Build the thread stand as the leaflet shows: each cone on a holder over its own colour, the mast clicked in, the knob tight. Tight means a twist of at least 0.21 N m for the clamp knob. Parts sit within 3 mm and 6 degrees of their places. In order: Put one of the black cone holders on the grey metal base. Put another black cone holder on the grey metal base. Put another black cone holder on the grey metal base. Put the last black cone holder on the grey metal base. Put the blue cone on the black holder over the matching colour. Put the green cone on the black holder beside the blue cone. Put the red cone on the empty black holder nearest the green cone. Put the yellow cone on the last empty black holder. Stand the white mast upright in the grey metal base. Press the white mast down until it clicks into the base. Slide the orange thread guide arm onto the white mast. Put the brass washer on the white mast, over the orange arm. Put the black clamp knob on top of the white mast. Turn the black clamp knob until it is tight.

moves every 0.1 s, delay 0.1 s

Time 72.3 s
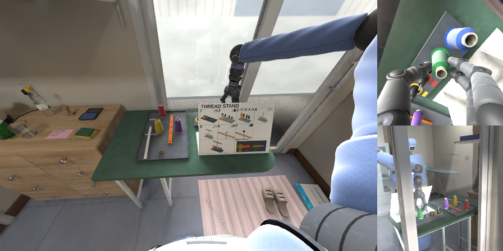C543 R570626436501600499555499417033t500472676i515527678m485527678e632503355

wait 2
Rt500507499i500495499m500494499
Rt500501500i500499500m500499500
Rt500499500i500501500m500501500
Rt500497500i500503500m500503500
Rt500496500i500504500m500504500
Rt500492500i500509500m500508500
Rt500490500i500511500m500510500
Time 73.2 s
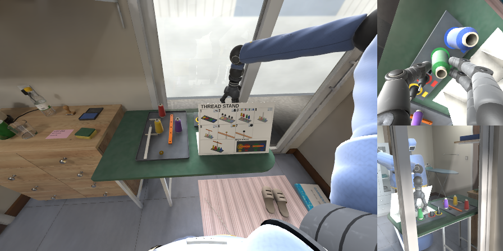C543 R570626437501600499555499417043t500466677i515532678m485532678e632503355

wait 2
Rt500498500
Rm500501500
hold
R499493499
R498483499
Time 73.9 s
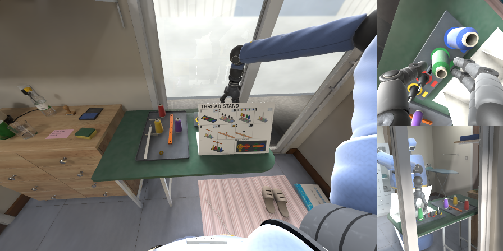C543 R570626436501600499555499417060t500458677i515540678m485540678e632503355

R491473497
R478466494
R465467493
R455478491e475488510
R448488491e471492514
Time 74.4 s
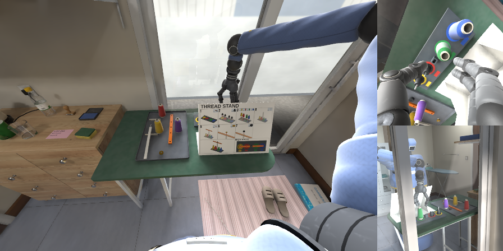C543 R559612435501600500555499417060t500458677i515540678m485540678e626496356

R446493492e469496516
R446496494e468498517
R446498495500500501500e466500517
R447498497e465501517
R446498499e463503517
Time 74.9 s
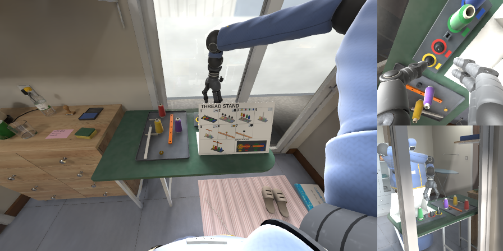C543 R531610431501600500555499417060t500458677i515540678m485540678e608492364

R446499500e460503517
R446500502e458505517
R447499505e457505516
R447500507e455506514
R447500509e453507513
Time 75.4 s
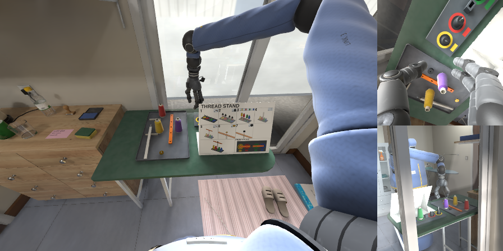C543 R503610433501600499555499417060t500458677i515540678m485540678e584494372

R447500511e452509512
R448501513e450510510
R449501514501500501500e449510508
R449502516
R450503519
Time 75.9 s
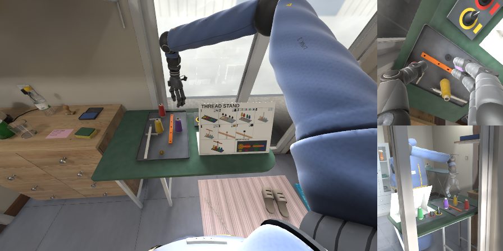C543 R475611440501600499555499417060t500458677i515540678m485540678e557497376

R451505520
R453505520
R459504518
R469504514
R482502508
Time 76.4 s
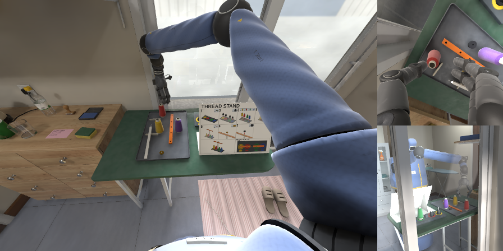C543 R451614450501600499555499417060t500458677i515540678m485540678e529506376

R493499503
hold
R500499499
hold
hold
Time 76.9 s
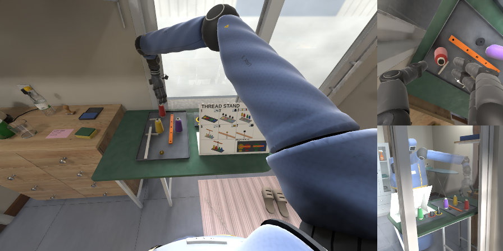C543 R448614452500600500555500417060t500458677i515540678m485540678e526507376

hold
R500499498
hold
hold
R499499498
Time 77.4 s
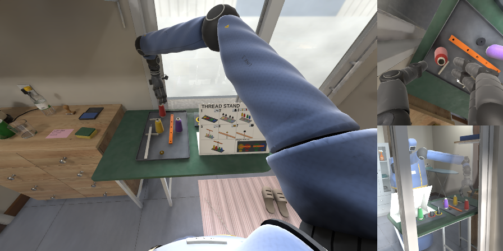C543 R448615452500600500555500417060t500458677i515540678m485540678e526507376

hold
R499500498
R500507498
R500517498
R500526498
R500529499
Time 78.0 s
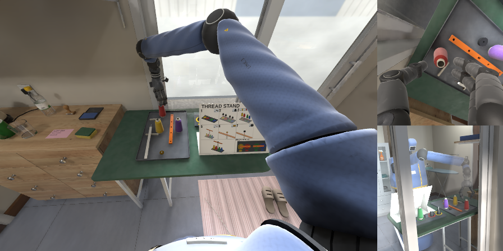C543 R448622452500600500555500417060t500458677i515540678m485540678e527511377

R500526498
R499518498
R499509498
hold
hold
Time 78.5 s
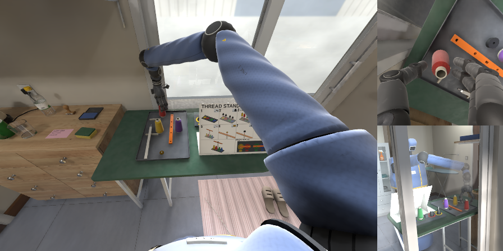C543 R448631452500600500555500417060t500458677i515540678m485540678e527516378

Rt500504500i500495500m500495500
Rt500505500
Rt500505500i500495500m500495500
Rt500505500i500494500m500495500
Rt500505500i500494500m500495500
Rt500505500i500494500m500494500
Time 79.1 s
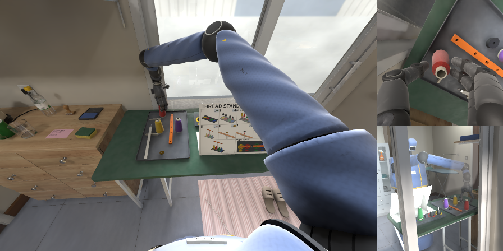C543 R448631452500600500555500417047t500464677i515534678m485534678e527516378

Rt500505500i500494500m500495500
Rt500505500i500494500m500495500
Rt500505500i500494500m500495500
Rt500501500i500499500m500494500
Rt500503499i500497499m500498499
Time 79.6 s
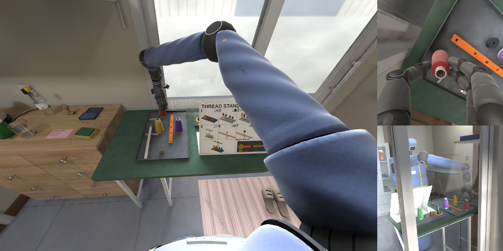C543 R448631452500600500555500417035t500470677i515527679m485527679e527516378

Rt500509497i500493498m500495498
Rt500514496i500490497m500492497
Rt500511497i500492498m500493498
R500497499i500491497
R502487498
R506477498
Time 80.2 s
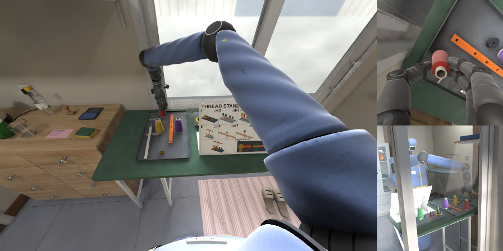C543 R448630452500600500555500417033t500471677i515527678m485527678e528515378

R519469495t500511497m500492498
R534468492i500490497e535475498
R546472491t500513496i500489497m500491497
R551478490t500514496i500488497m500490497
R552483490
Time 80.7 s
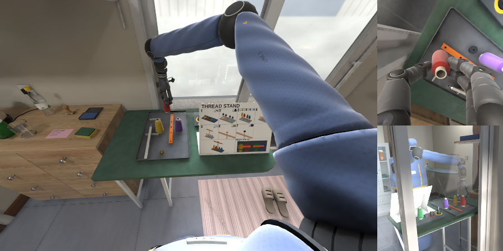C543 R464616449500600501555501417033t500471677i515527678m485527678e549502378

R552484490
R552484489
R553484489e547488492
R553484489e545488490
R553485489e545490488
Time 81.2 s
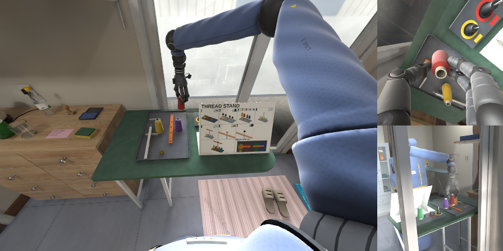C543 R493608444500600501555501417033t500471677i515527678m485526678e577494373

R552486490e544494488
R552487490e543495487
R552490489e542496486
R553493489e542498484
R553496489e541501484
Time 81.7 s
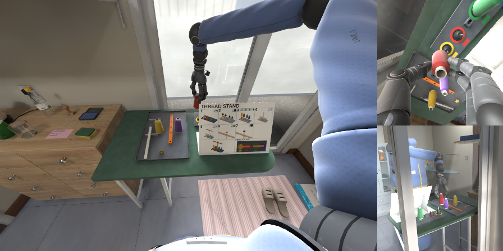C543 R521603439500600501555501417033t500471677i515527678m485526678e602490365

R551500490e538503485
R536507493
R520512495
R507509497
hold
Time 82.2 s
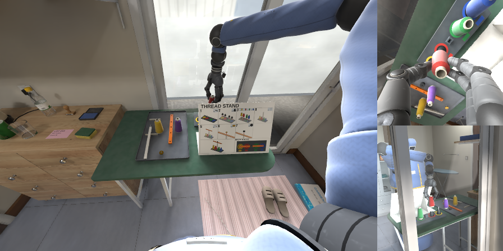C543 R541606436500600500555500417033t500471677i515527678m485526678e615492360

hold
hold
hold
R500507500
R500516500499500499500
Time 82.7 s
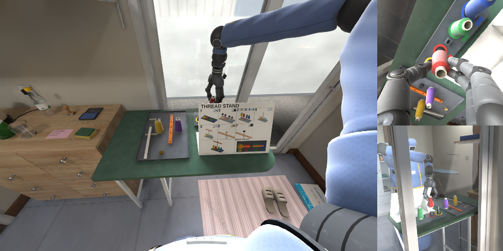C543 R541607436500600500555500417033t500471677i515527678m485526678e615493361

R500523500
R499525500
R500527498
R500525498501500500500e499515507
R499520498e499511505
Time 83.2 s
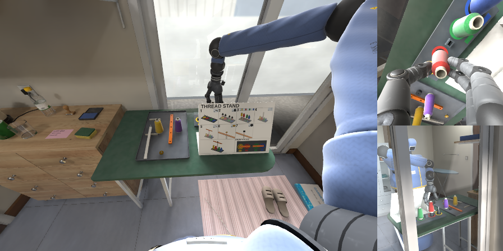C543 R542621436501600499555498417033t500471677i515527678m485526678e614500364

R498512498
R499505499
hold
hold
hold
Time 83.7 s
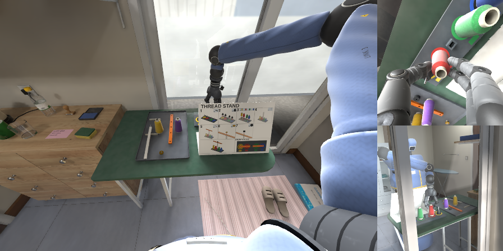C543 R542626436501600499555499417033t500471677i515527678m485526678e614502365

Rt500510497i500491497m500492498
Rt500504499i500497499m500497499
Rt500499500i500501500m500501500
Rt500498500i500502500m500502500
Rt500497500i500503500m500503500
Rt500496500i500504500m500504500
Rt500488500i500513500m500512500
Rt500490500i500511500
hold
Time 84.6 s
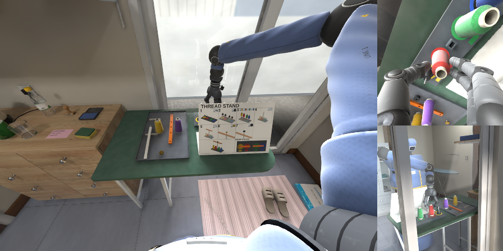C543 R542626436501600499555499417051t500462677i515536679m485535678e614502365

hold
R499497498
R499487498
R497476498
R487465496
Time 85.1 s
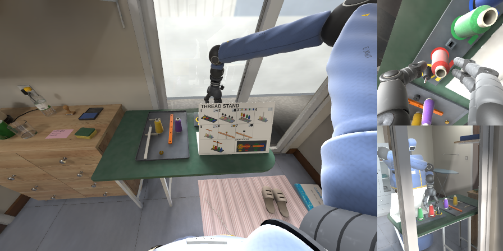C543 R542623436501600499555499417061t500458677i515541679m485541678e615499364

R474462492
R460472487e476486505
R450486484e471492509
R446496482e468497512
R447499482e468500512
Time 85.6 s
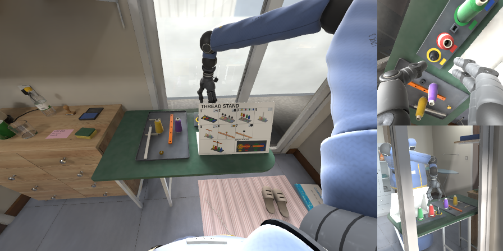C543 R523610431501600500555499417061t500458677i515541679m485541678e603492366

R446498482e468502512
R446499482500500501500e467503512
R446500482e465503511
R446501482e463504511
R446501482e462505510
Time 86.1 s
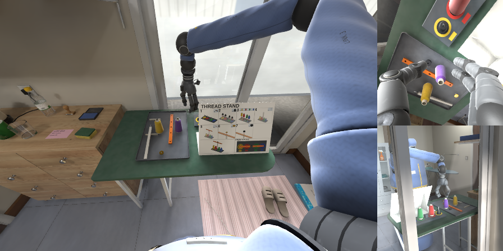C543 R495611421501600500555499417061t500458677i515541679m485541678e583492372

R447500483e461504509
R446502482e460506508
R447503482e460507507
R447505482e459509506
R450505484e460509505
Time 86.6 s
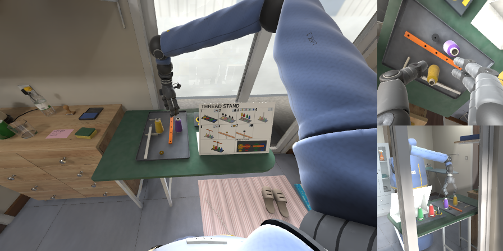C543 R467612412501600500555499417061t500458677i515541679m485541678e561494375

R459506486e467507503
R470504490e477507502
R485501494501500501500e489506502
R496499497
hold
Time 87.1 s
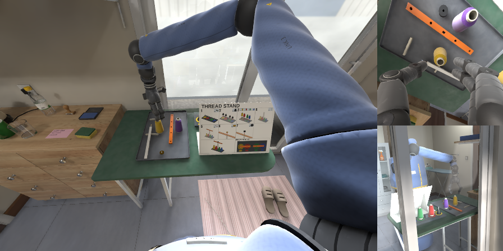C543 R451615407501600500555500417061t500458677i515541679m485541678e551496375

R499499499
hold
hold
R499508499
R500517499
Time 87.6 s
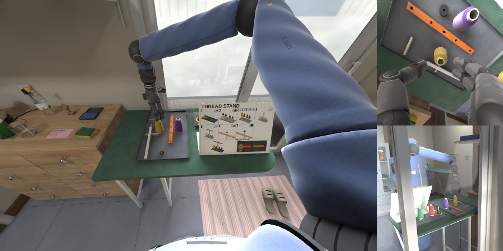C543 R451615407500600500555500417061t500458677i515541679m485541678e550497376

R500526499
R499530500
R499527499
R499519498
R499508498
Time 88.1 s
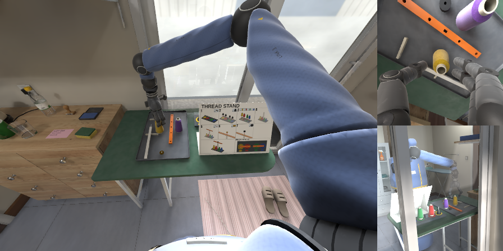C543 R451629407500600500555500417061t500458677i515541679m485541678e549505379

hold
hold
R499499499t500504500i500495500m500496500
Rt500505500i500494500m500495500
Rt500505500m500495500
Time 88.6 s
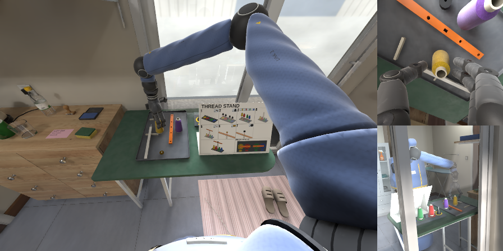C543 R451631407500600500555500417055t500461677i515538679m485538678e549506379

Rt500505500i500494500m500495500
Rt500505500i500494500m500495500
Rt500505500i500494500m500495500
Rt500505500i500494500m500495500
Rt500505500i500494500m500495500
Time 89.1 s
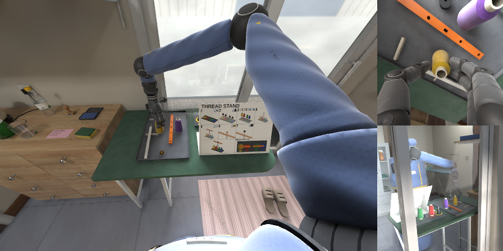C543 R451631407500600500555500417040t500468677i515530679m485531678e549506379

Rt500505500i500494500m500495500
Rt500501500i500499499m500495500
Rt500502500i500497499m500499500
Rt500507498i500494498m500496499
Rt500512496i500490497m500493497
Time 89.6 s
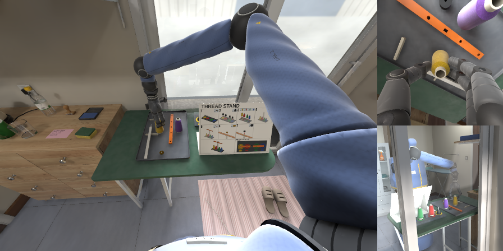C543 R451631407500600500555500417035t500470677i515527679m485528679e549506379

hold
R500497499m500493498
R501488500e500493498
R503477503t500510497e503487496
R512470513e510485495
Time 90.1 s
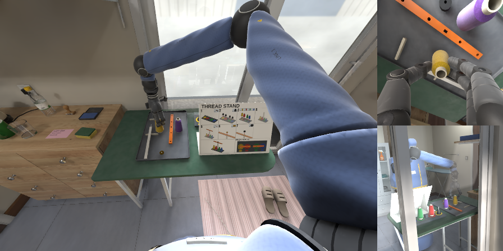C543 R451627408500600501555500417033t500471676i515527678m485528678e550503378

R523468524t500511497i500490497m500492498e516485495
R532473533t500512497i500489497m500491498e520489496
R536479535t500513496i500488497m500490497e521492497
R540484532t500514495i500487496m500489497e523494497
R541483529
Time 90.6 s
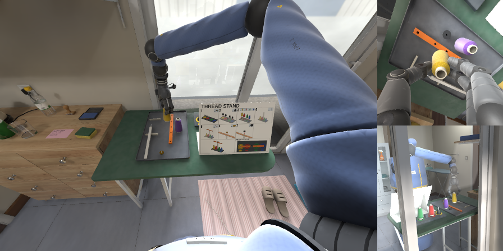C543 R468614424500600500555500417033t500472676i515527678m485527678e562496375

R545484525
R546484521
R549484517
R551485512e532493492
R552487507e535493490
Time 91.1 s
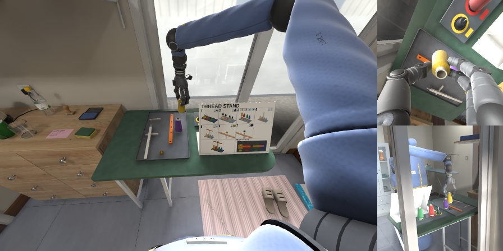C543 R494606436500600500555500417033t500472676i515527678m485527678e579492372

R552488503e537495490
R552491499e538497489
R550494496e537499489
R537503496e527504493
R520510497
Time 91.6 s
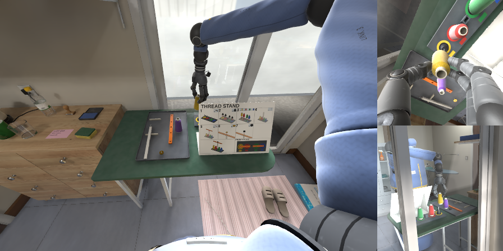C543 R520604436499600500555501417033t500472676i515527678m485527678e600490366

R507508498
hold
hold
hold
hold
